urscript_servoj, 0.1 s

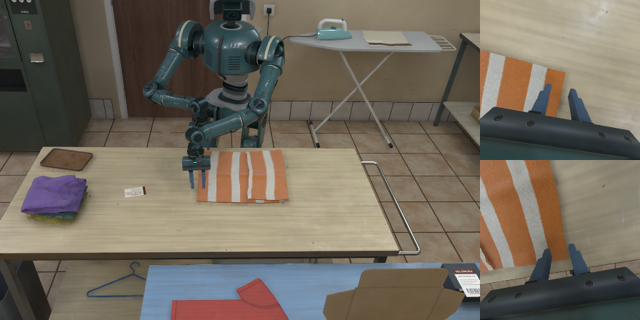R joints 51 13 -74 99 50 -94 53, 388 30 914, 7 11 -99, 41 -91 -7, 34. L joints 66 9 -70 48 -136 80 -117, 640 138 915, 26 18 -95, 43 -90 -5, 34. Torso joints 491. Base. Camera 1833 802 2050, -75 -30 -59, -40 92 3
servoj([0.8915, 0.2206, -1.2858, 1.7274, 0.8802, -1.6340, 0.9253]) # right
rq_move(175) # right
servoj([1.1474, 0.1618, -1.2149, 0.8428, -2.3701, 1.3927, -2.0419]) # left
rq_move(175) # left
set_torso([0.491])
set_base([0.000, 0.000, 0.0000])

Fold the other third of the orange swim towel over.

servoj([0.8667, 0.2272, -1.3052, 1.7207, 0.8459, -1.6139, 0.9413]) # right
servoj([1.1389, 0.1346, -1.2174, 0.7688, -2.3646, 1.3434, -2.0681]) # left
